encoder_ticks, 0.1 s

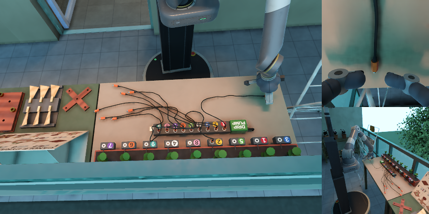R joints -56 51 -30 106 66 42 153, 524 371 35, 6 33 -94, -97 23 1, 27, tips 0 -27 158, 30 122 159, 0 24 160, -30 121 160. Torso joints 741. Base. Camera 961 -172 1009, -42 0 -91, 13 99 -7
1411,2633,1707,3250,2801,2531,3790,27,0,-27,158,30,122,159,0,24,160,-30,121,160,741,0,0,2048

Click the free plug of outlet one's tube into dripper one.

1420,2650,1720,3243,2820,2522,3771,21,0,-24,157,30,124,157,0,19,159,-30,124,157,741,0,0,2048
